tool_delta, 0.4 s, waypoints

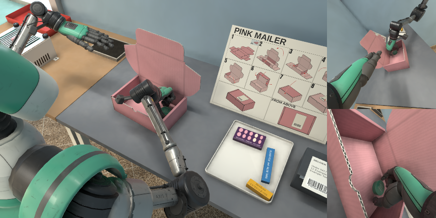R -30 764 727, 33 94 -5, 12 1 99, 38, tips 15 10 124, 15 83 125, 6 43 72, -10 41 63, -21 40 58. L -315 603 876, 24 97 -6, -95 25 21, 29, tips 56 -104 74, 27 -143 97, 4 -154 102, -18 -145 97, -40 -124 85. Base. Camera 783, -4 72 69, 100 5 0

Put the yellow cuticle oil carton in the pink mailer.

R499500496500500500501i500500500m500500502r500499503l500499502 L500500501500500500499t500500500i500500500m500501501r500501501l499500499 B500500500
